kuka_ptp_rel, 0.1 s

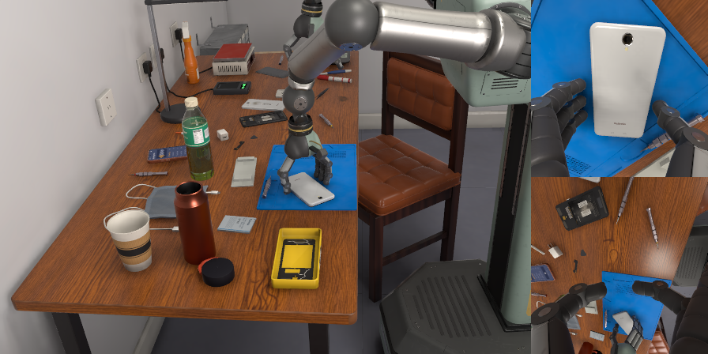R joints 136 56 -122 125 -78 15 -25, 470 -290 213, 17 0 -99, -99 0 -17, 29, tips 0 -24 129, 23 102 130, 0 22 131, -23 102 129. L joints 108 14 -127 101 -54 12 23, 501 65 21, -2 -2 -100, 88 47 -2, 86, tips 0 53 145, 23 -50 147, 0 -51 147, -23 -51 147. Torso joints 630. Base. Camera 542 1340 770, 4 -87 -49, -100 0 -8

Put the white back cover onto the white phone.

R: GRIP(28.6)
L: PTP_REL {A1 0.34, A2 0.09, A3 0.17, A4 0.17, A5 -0.19, A6 0.25, A7 0.06}
L: GRIP(86.1)
